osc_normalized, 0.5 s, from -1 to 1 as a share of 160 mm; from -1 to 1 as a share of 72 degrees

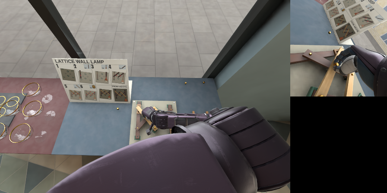R 299 -114 61, 0 0 -100, 96 28 0, 7, tips 12 30 104, 20 50 105, 5 50 105, -8 35 48, -18 35 43. Base. Head -22 63. Camera 108 -27 749, 42 -17 -89, -38 -92 0

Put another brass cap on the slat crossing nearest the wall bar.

[0.015, 0.001, 0.070, 0.000, 0.000, 0.000, 0.46, -0.001, -0.086, 0.014, 0.002, 0.055, 0.007, 0.000, 0.060, 0.008, 0.001, 0.005, 0.014, 0.004, -0.013, 0.013, 0.000, 0.000, 0.000, 0.000, 0.000]
